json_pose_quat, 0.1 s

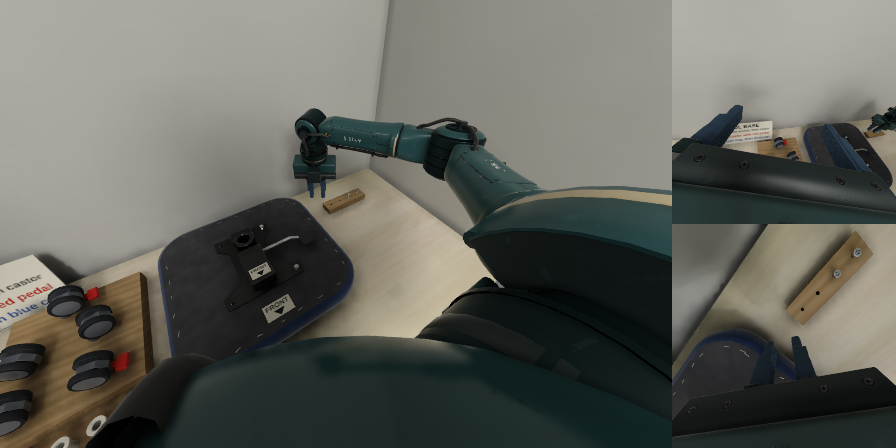R 571 -293 95, 8 -5 -100, -57 -83 0, 23. L 400 389 515, 88 -25 -41, -30 -95 -7, 110. Base. Head -34 46. Camera 96 -45 519, 58 -38 -72, -55 -83 0
{"right": {"position": [0.571, -0.293, 0.095], "rotation": [0.012, 0.954, -0.296, 0.047], "gripper": 0.023}, "left": {"position": [0.400, 0.389, 0.515], "rotation": [0.052, 0.825, -0.148, 0.542], "gripper": 0.110}, "base": [0.000, 0.000, 0.000], "head": [-0.586, 0.809]}

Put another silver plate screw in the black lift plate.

{"right": {"position": [0.575, -0.357, 0.081], "rotation": [0.017, 0.920, -0.390, 0.045]}, "head": [-0.584, 0.809]}
